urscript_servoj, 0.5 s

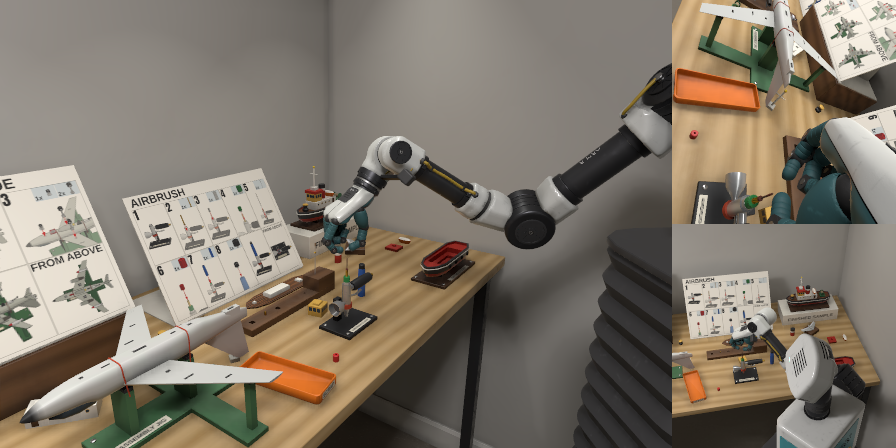R joints 33 20 90 35 -87 -21, 573 -313 169, 0 0 -100, 91 42 0, 4, tips 18 33 106, 18 61 108, 6 43 75, -10 40 66, -21 39 59. Torso joints 399. Base. Camera 641 625 538, -5 -95 -31, -100 5 0
servoj([0.5709, 0.3563, 1.5636, 0.6104, -1.5264, -0.3657])
rq_move(243)
set_thumb([0.018, 0.033, 0.106])
set_index([0.018, 0.061, 0.108])
set_middle([0.006, 0.043, 0.075])
set_ring([-0.010, 0.040, 0.066])
set_little([-0.021, 0.039, 0.059])
set_torso([0.399])
set_base([0.000, 0.000, 0.0000])

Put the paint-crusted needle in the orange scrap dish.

servoj([0.5357, 0.3421, 1.5143, 0.5989, -1.4513, -0.4026])
set_thumb([0.017, 0.033, 0.106])
set_index([0.018, 0.062, 0.108])
set_little([-0.021, 0.039, 0.060])
set_base([0.000, 0.000, 0.0001])
